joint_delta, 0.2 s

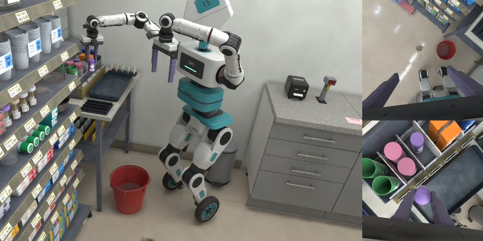R joints -40 128 25 63 -65 85 -92, 483 -576 226, -1 -17 -99, -100 7 0, 40. L joints 143 20 -114 80 -42 98 -128, 428 107 381, 0 0 -100, 0 -100 0, 128. Torso joints 326. Base. Camera 1307 1252 952, -59 -64 -49, -78 62 12

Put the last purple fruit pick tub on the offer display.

R508485505472489505378496 B500500500
